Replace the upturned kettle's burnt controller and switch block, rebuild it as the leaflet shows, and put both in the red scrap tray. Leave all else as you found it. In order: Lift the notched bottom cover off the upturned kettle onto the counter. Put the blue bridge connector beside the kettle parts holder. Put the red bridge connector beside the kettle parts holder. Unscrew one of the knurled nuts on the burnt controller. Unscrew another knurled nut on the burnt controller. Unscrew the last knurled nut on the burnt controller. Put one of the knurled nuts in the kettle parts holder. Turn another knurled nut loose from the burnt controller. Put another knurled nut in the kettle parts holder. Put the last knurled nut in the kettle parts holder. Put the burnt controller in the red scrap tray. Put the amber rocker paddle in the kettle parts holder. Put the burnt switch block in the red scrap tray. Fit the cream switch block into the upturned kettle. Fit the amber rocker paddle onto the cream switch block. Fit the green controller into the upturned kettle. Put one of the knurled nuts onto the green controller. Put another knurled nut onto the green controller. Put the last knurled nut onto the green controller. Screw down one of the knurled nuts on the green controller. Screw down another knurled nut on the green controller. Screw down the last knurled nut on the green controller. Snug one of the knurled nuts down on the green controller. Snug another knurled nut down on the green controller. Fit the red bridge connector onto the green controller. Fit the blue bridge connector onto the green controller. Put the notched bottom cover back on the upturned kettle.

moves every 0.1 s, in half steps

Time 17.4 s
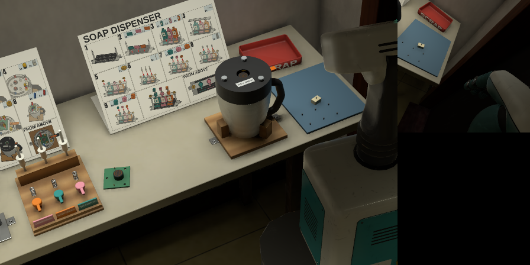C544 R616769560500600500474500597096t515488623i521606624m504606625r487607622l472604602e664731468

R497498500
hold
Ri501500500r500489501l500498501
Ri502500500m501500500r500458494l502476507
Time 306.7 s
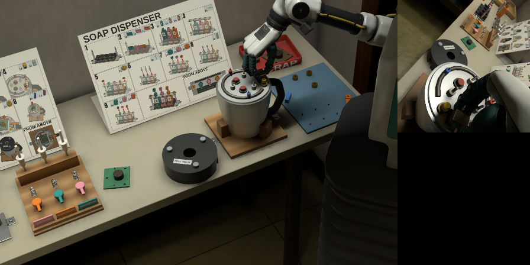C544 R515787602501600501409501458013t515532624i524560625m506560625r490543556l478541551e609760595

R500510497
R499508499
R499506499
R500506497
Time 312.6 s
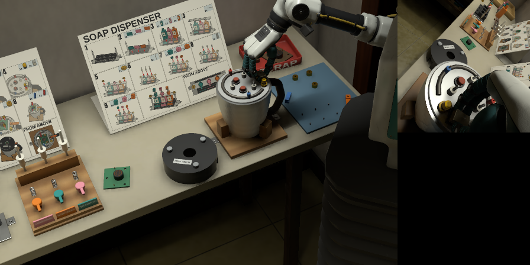C544 R514788602500600500409500458013t515532624i524560625m506560625r490543556l478541551e610760595

hold
R500500497
R499498496
hold
hold
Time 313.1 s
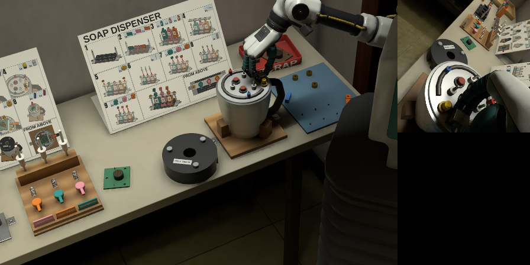C544 R514788602500600500409500458013t515532624i524560625m506560625r490543556l478541551e609760594

hold
R499500496
R499502496
hold
R500504497
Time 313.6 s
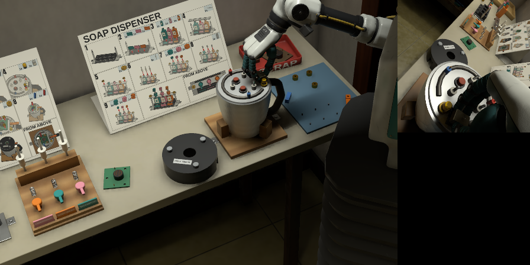C544 R514788602500600501409500458013t515532624i524560625m506560625r490543556l478541551e609761594

hold
hold
R500498500501500501500
R501492499503500506500t501516495
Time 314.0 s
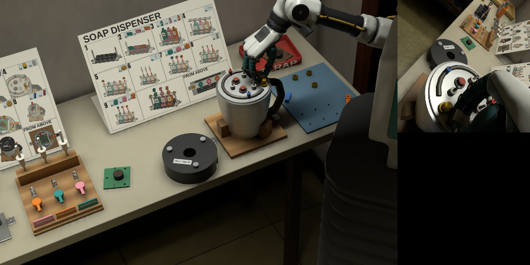C544 R514788602499600501409500458013t515532624i524560625m506560625r490543556l478541551e609760594

R500492497506500511500
R500494497507500516500
R500498497506500511500
R500502497
